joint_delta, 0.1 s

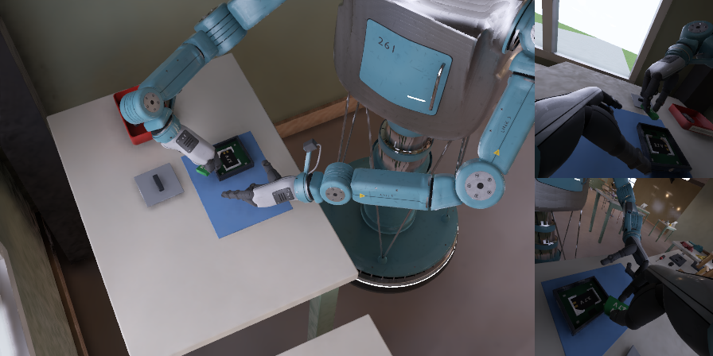R joints 53 31 -28 63 81 -102 -67, 492 -264 65, -23 1 -97, 6 100 0, 10, tips 16 28 124, 16 61 125, 7 45 63. L joints 53 10 -80 77 34 -16 89, 470 -177 48, -20 -86 -47, -98 22 3, 72, tips 16 12 123, 16 -106 124, 6 -44 74. Torso joints 337. Base. Camera 1101 369 1340, -43 -33 -84, -58 81 -2

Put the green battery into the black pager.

R547498407470542445378490t503514496i501489497m500500500 L500500500499500501500501t501500500i500500500m500500500
